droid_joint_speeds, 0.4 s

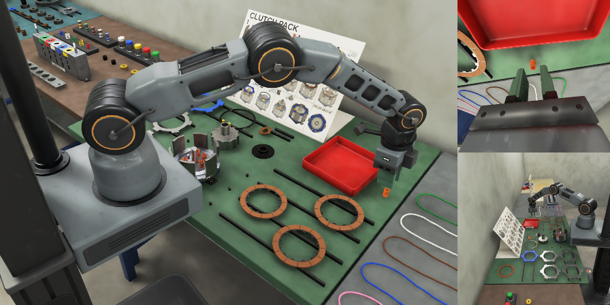R joints 29 64 59 -4 54 53, 592 -301 57, 3 -7 -100, 98 18 2, 24. Torso joints 577. Base. Camera -149 -636 703, 47 63 -62, 80 -60 -1

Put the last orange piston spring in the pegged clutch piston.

[0.03, 0.07, -0.14, 0.13, 0.18, 0.21, 0.74, 0.000, 0.000, 0.000, 0.000]
